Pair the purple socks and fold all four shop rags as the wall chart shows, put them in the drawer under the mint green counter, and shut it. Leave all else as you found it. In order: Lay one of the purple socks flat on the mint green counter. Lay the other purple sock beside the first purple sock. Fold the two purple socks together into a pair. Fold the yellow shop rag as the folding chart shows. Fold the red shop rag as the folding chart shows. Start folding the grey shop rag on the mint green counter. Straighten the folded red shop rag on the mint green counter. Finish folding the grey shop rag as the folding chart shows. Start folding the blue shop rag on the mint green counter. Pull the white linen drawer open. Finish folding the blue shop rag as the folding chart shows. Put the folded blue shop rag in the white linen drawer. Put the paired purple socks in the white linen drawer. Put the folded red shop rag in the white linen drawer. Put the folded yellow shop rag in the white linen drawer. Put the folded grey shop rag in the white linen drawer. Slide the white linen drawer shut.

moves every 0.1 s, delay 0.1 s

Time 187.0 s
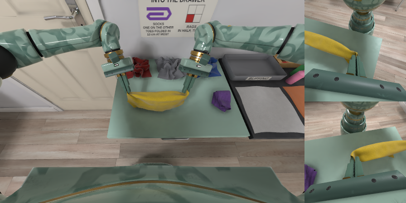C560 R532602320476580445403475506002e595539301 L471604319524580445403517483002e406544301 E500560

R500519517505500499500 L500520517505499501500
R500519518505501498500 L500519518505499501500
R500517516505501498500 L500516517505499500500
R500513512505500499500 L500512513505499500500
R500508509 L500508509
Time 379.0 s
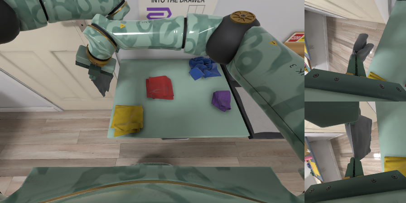C560 R438589329446583513584554503002e538537307 L438592354446583489584554497003e424525306 E500560

R499535499 L499535500
R500528499 L501528500
R504520499 L504520499
R509512499 L509512500
R516507499500500499500 L516507500500500499500
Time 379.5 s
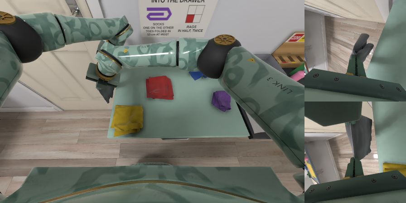C560 R438605329446583513584554503002e537547305 L439608354446583489584554497003e425537307 E500560

R522505500500500498500 L522505499500500498500
R526504499499500498500 L527504499
R529505499499500498500 L529504500501500498500
R530505500500500497500 L530505500500500497500
R530507500500500497500 L529506500500500497500
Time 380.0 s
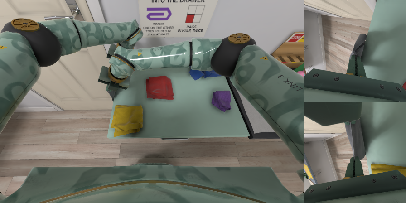C560 R449609329448584513585552503002e547546308 L450611355448585489585552497003e434540308 E500560

R528508499499500497500 L528508500500500497500
R528510499499500497500 L528510500501500497500
R528511499500500496500 L528512500501500497500
R528513500500500496500 L528512500501500496500
R527513500500500496500 L527513499500500495500
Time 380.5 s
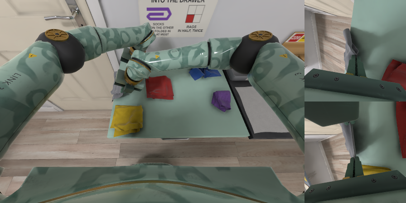C560 R464614329453587513588547503002e558546309 L465616355453588489588547497003e447545307 E500560

R526513500500500495500 L526513500501501495500
R525514499500500493500 L526514500501500494500
R524514499500501492500 L525513500501500493500
R521512499500501492500 L520512499500500492500
R515508499500500494500 L515509499500500493500
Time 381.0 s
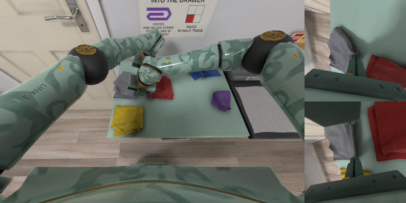C560 R478621329462591513592538502002e564546309 L478623355462592489592538498003e460552303 E500560

R508505499500500496500 L508505500
L503501500
hold
hold
hold
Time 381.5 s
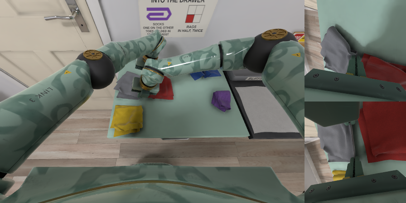C560 R482624329467594513595533502002e565545309 L482626355468594489595532498003e463553302 E500560

hold
L500499500
hold
L501499500
hold
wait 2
